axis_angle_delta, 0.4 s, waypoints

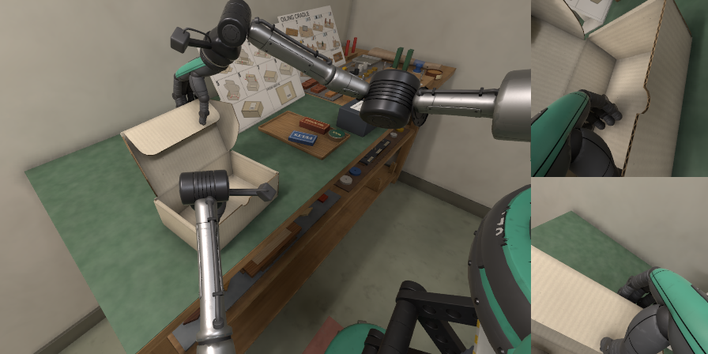R 676 -37 202, 4 15 -99, 100 -1 4, 41, tips 15 14 125, 21 70 124, 4 70 124, -13 71 121, -27 77 109. L 548 52 17, 12 10 -99, -69 72 -1, 70, tips 13 -3 124, 20 -88 125, 4 -88 125, -12 -89 121, -28 -91 108. Base. Camera 213 290 477, 47 -60 -65, -79 -61 -1

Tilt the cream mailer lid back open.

right position: -1.0 0.0 0.7; rotation: -0.31 0.95 0.04 0.3; gripper: 5.2; thumb: 0.0 -0.2 0.0; index: 0.0 0.7 0.1; middle: 0.0 0.7 0.1; ring: 0.0 0.7 0.0; little: 0.0 0.4 0.0
left position: 0.0 0.4 -2.1; rotation: 0.31 0.94 -0.16 0.8; gripper: 6.6; thumb: 0.2 -0.4 0.0; index: 0.1 0.0 0.1; middle: 0.0 0.0 0.0; ring: 0.0 0.0 0.0; little: 0.0 -0.1 0.0
base: 0.0 0.0 0.0
